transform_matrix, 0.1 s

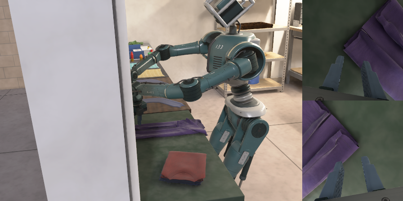R 568 -91 892, 2 19 -98, 86 -51 -8, 31. L 570 83 892, 3 -20 -98, -86 -51 8, 31. Base. Camera 661 1569 1555, -11 -93 -34, -99 14 -5
right matrix: 0.515 0.857 0.018 0.568 0.841 -0.509 0.185 -0.091 0.168 -0.081 -0.983 0.892; gripper: 0.031
left matrix: 0.512 -0.858 0.026 0.570 -0.839 -0.507 -0.196 0.083 0.182 0.079 -0.980 0.892; gripper: 0.031
base: 0.000 0.000 0.000

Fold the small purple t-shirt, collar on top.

right matrix: 0.515 0.857 0.019 0.573 0.840 -0.509 0.185 -0.086 0.168 -0.080 -0.982 0.877
left matrix: 0.511 -0.859 0.025 0.576 -0.841 -0.505 -0.196 0.079 0.181 0.079 -0.980 0.876
